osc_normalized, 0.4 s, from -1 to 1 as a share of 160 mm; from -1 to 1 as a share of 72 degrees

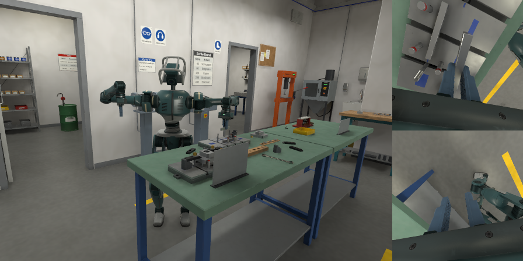R 317 -362 223, 0 0 -100, -97 -24 0, 26. L 269 415 129, 0 1 -100, -67 -75 0, 11. Base. Camera 1966 80 502, -97 6 -23, 6 100 3

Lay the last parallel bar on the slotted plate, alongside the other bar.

[0.000, 0.000, 0.000, 0.000, 0.000, 0.000, 0.52, 0.036, -0.117, -0.314, -0.002, -0.001, -0.121, 1.00, 0.000, 0.000, 0.000]
